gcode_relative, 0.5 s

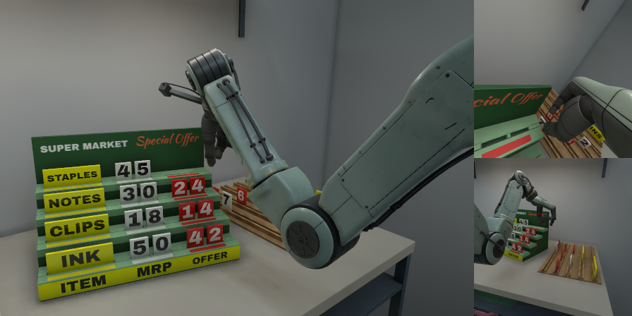R 669 148 174, 21 2 -98, 73 -67 14, 10, tips 20 36 148, 21 77 150, 8 52 90, -14 49 80. Base. Camera -169 424 416, 90 -35 -27, -36 -93 3

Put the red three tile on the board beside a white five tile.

G91 G1 X57.4 Y-36.7 Z-30.4 A-0.9 B11.9 C-14.9 S10.1
